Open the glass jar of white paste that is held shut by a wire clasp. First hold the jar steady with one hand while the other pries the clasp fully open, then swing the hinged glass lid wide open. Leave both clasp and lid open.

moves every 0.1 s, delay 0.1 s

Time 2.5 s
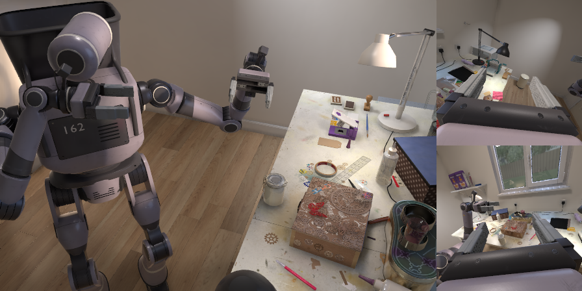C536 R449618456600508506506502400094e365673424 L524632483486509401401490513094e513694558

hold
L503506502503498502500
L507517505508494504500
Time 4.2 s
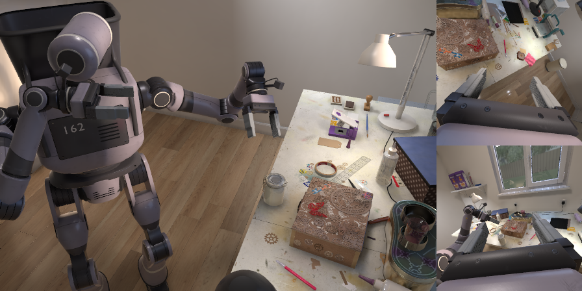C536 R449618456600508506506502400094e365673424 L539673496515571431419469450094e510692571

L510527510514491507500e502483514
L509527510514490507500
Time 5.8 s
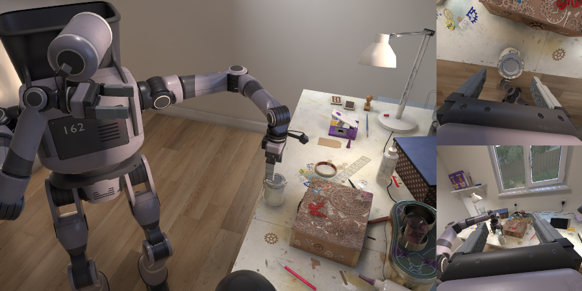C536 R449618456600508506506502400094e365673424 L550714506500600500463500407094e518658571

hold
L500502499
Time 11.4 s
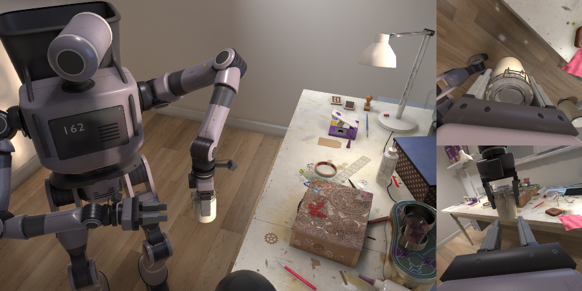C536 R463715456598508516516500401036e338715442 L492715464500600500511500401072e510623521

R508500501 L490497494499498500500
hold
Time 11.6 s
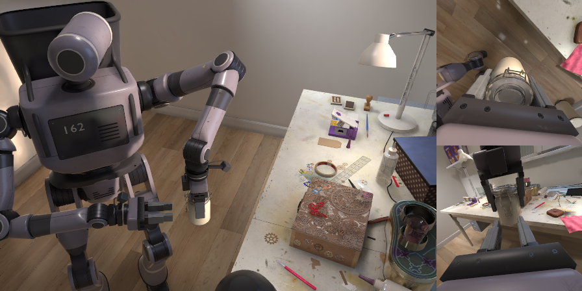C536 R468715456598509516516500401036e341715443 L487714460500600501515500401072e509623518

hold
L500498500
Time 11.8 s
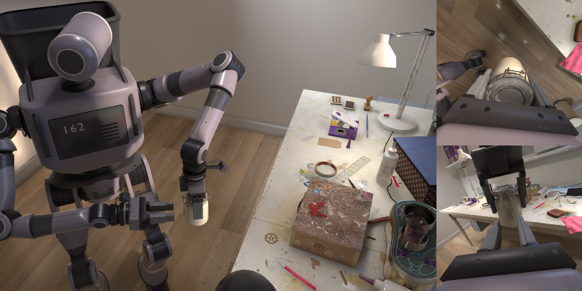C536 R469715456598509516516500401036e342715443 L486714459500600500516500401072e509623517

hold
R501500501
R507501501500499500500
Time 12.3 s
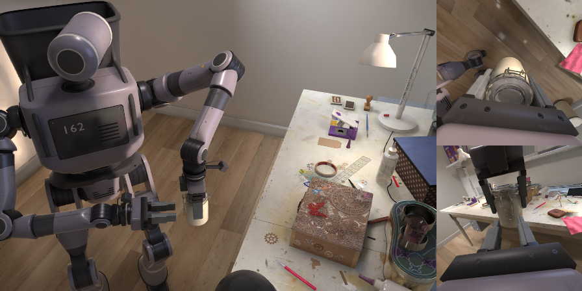C536 R471715457598509516516500401036e343715443 L486713459500600500516500401072e509623518

R514500502
R512500501
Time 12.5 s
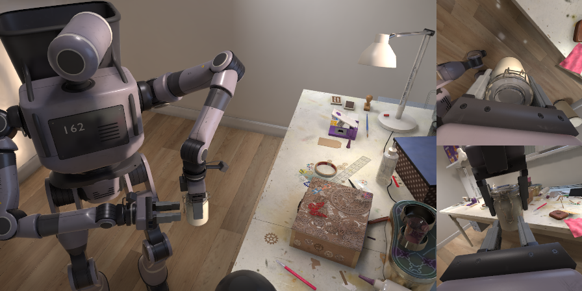C536 R474715457598509516517500401036e347714442 L486713459500600500516500401072e509623518

R511500501
R506500501
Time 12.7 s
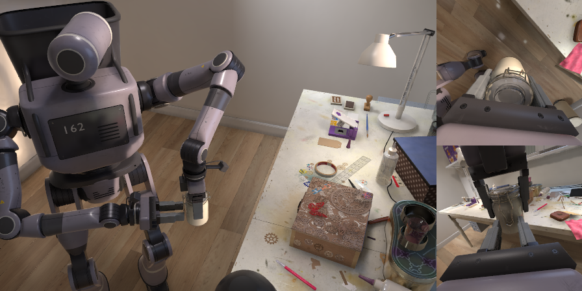C536 R477715457598509517517500401036e349713443 L486713459500600500516500401072e509623518

hold
hold
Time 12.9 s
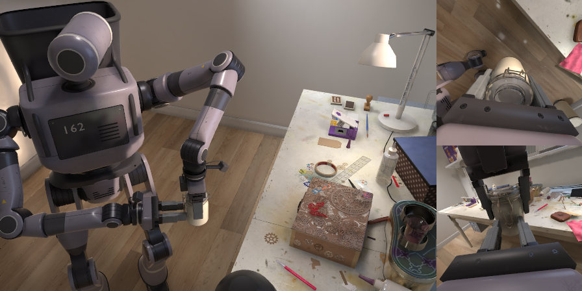C536 R478715458598509517517500401036e351713443 L486713459500600500516500401072e509623518

R500500500
R500500500500500500497
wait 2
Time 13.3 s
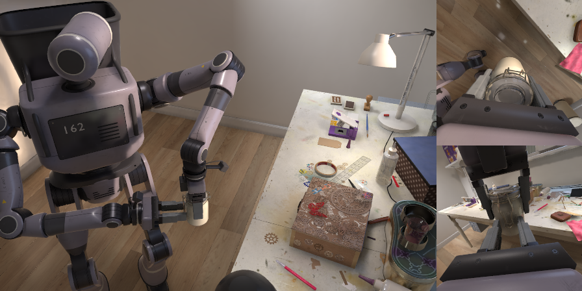C536 R478715458598509516517500401036e351713443 L486713459500600500516500401072e509623518

hold
R500500500500500500497
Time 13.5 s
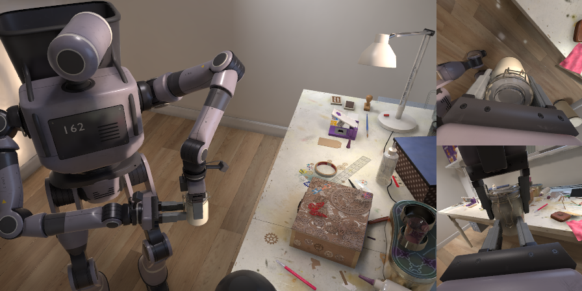C536 R478715458598509517517500401033e351713443 L486713459500600500516500401072e509623518

hold
R500500500500500500497
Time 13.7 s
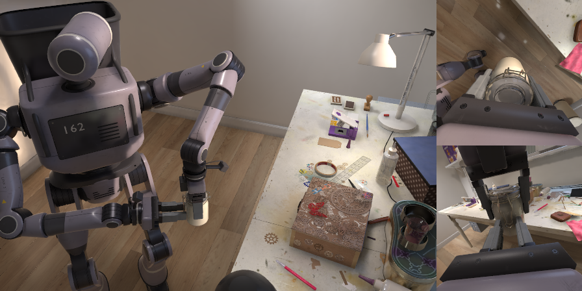C536 R478716458598509516517500401030e351713443 L486713459500600500516500401072e509623518

hold
R500500500500500500497
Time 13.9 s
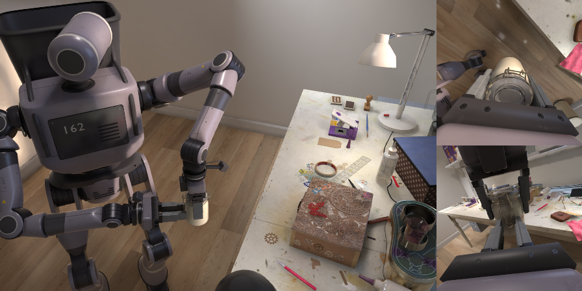C536 R478716458598509517517500401027e351713443 L486713459500600500516500401072e509623518

hold
R500499501500500500497
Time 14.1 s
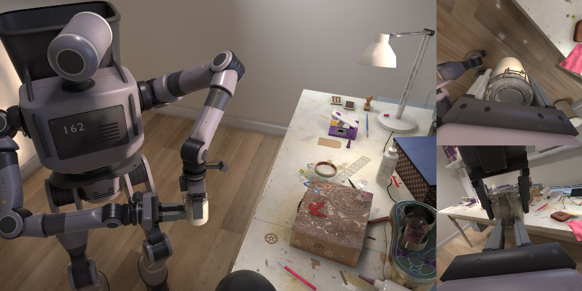C536 R478716458598509517517500401024e351713443 L486713459500600500516500401072e509623518

hold
R500499501500500500497
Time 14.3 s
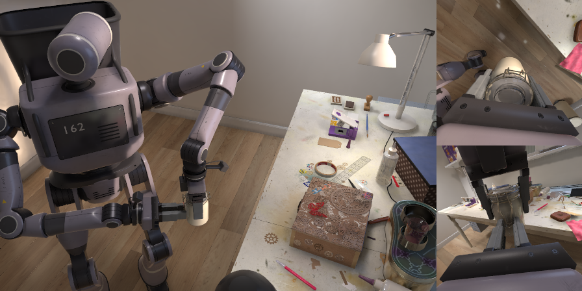C536 R478716458598509516516500401021e351713443 L486713459500600500516500401072e509623518

hold
R499500500
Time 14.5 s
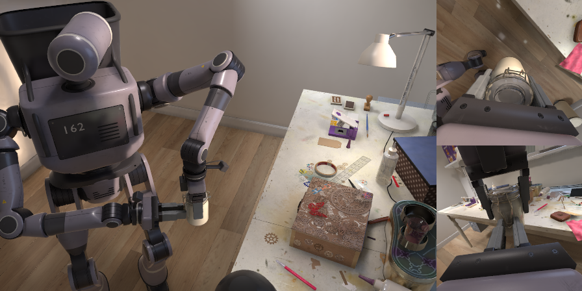C536 R478715458598509516516500401020e351714443 L486713459500600500516500401072e509623518

R496499500499500502500
R493499500499500505500
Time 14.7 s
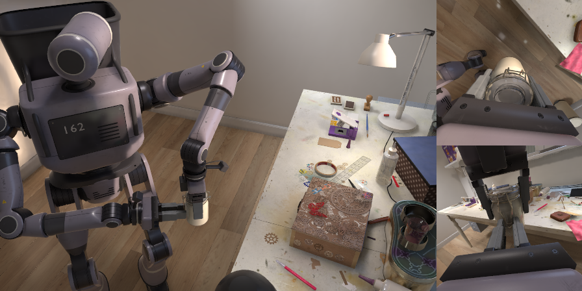C536 R478715458598509516516500401020e351714443 L486713459500600500516500401072e509623518

R489497499499500508500 L501498500500500500500
R486495499499499510500
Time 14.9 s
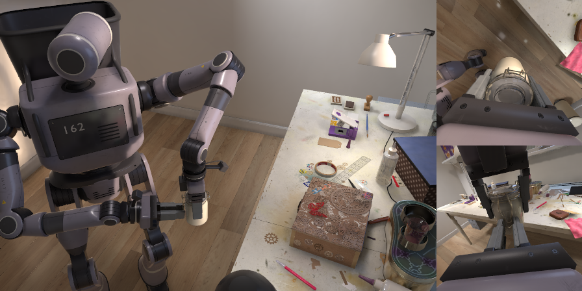C536 R476715457598514516516500401020e350715445 L485713459500600500516500401072e509623518

R486493498498499511500e495496492
R487491499498500511500e498493490
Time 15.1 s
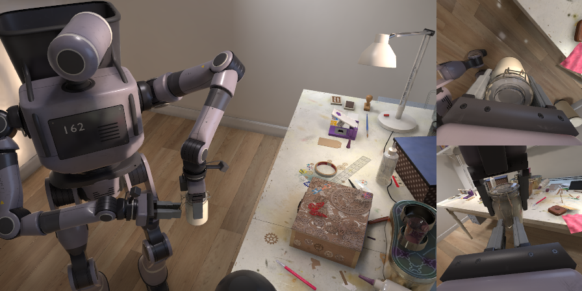C536 R473714457596523516516500401020e349715445 L486713459500600500516500401072e509623518

R488489499498500511500e501491490
R490488499498500510500e503489490
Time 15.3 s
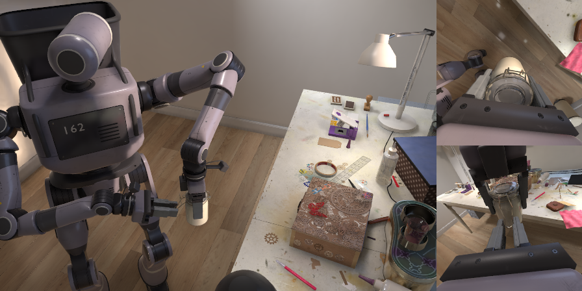C536 R471712456594531515516500401020e349714443 L486713459500600500515500401072e509623518

R493488499498499510500
R495487500498499510500
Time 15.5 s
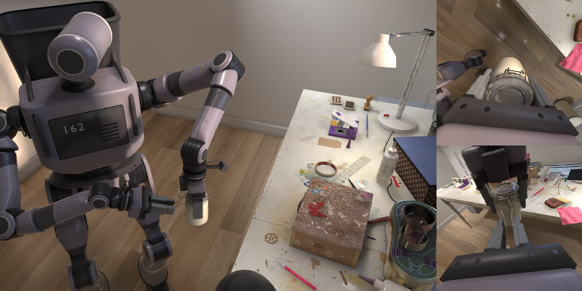C536 R469710456591539514516500401020e349712441 L486713459500600500516500401072e509623518

R497486501498499510500
R498487501499500510500 L500499500
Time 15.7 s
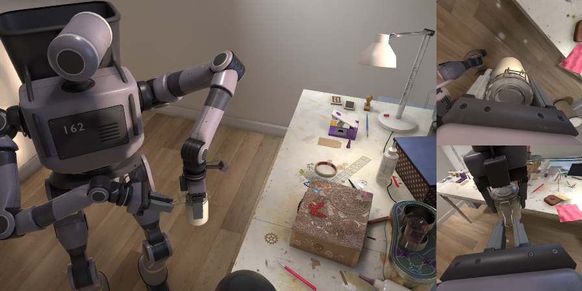C536 R468707456588546514516500401020e351708438 L486713459500600500516500401072e509623518

R500489501499500508500
R501491501499499507500
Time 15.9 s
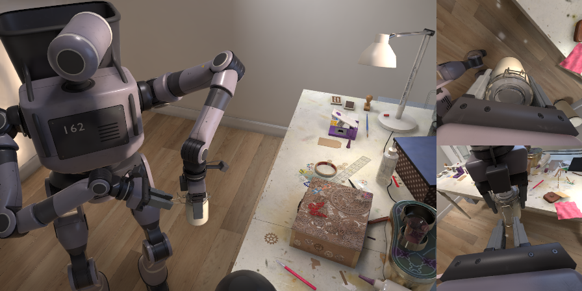C536 R467704456584552514516500401020e355705436 L486713459500600500516500401072e509623518

R503491501499499506500
R503491501499500506500
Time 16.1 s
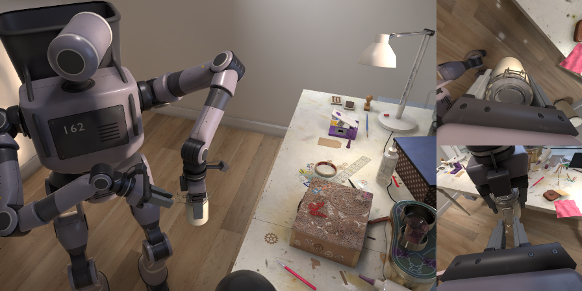C536 R468703456581557513516500401020e357702434 L486713459500600500516500401072e509623518

R502494501
hold
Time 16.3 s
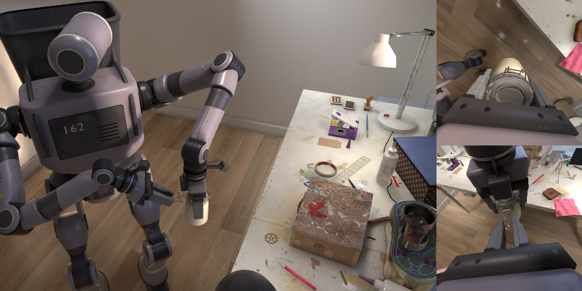C536 R468701456579560512516500401020e360699434 L486713459500600500516500401072e509623518

hold
R501499501500499499540
R501499501500499499540
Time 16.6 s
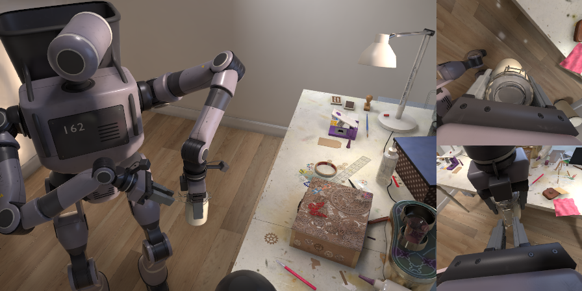C536 R468701456579561512516500401019e361699433 L486713459500600500516500401072e509623518

R500499501500499500540
R500499501500500500540
R500499501500500499540
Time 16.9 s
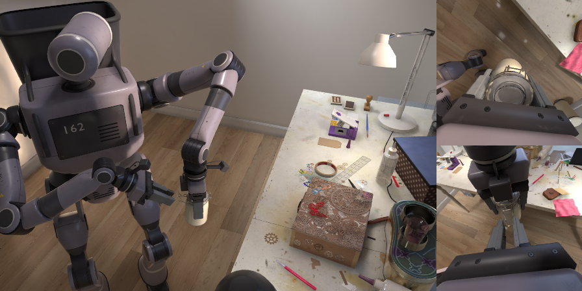C536 R468701456579560513516500401020e361698433 L486713459500600500516500401072e509623518

R500499501500499499540
R500499500500499499540
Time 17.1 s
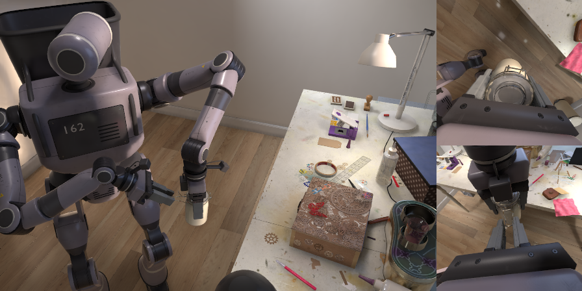C536 R468701456579561512516500401020e361698433 L486713459500600500516500401072e509623518

R500501499500500500538
hold
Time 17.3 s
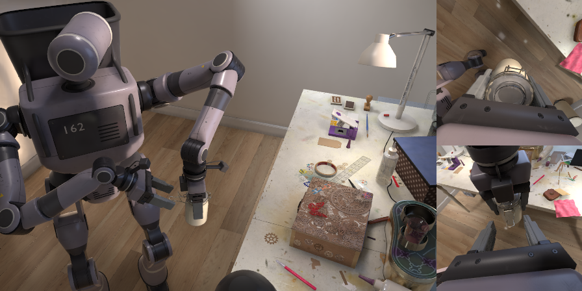C536 R468700456579560513517500401060e361698433 L486713459500600500516500401072e509623517

hold
R500501500500500499500
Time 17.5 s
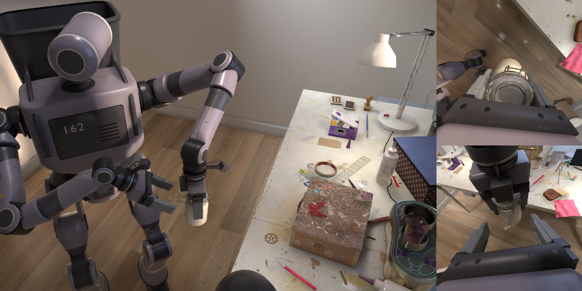C536 R468701456579560513517500401088e361698433 L486713459500600500516500401072e509623517

R503506500501500494500
R507513501502500488500
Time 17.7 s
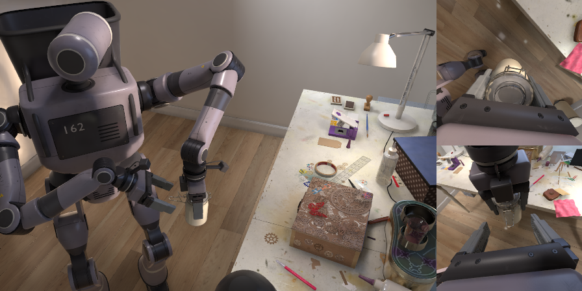C536 R468701456579560513517500401088e361699433 L486713459500600500516500401072e509623517

R509518501503500484500
R509519502503500483500
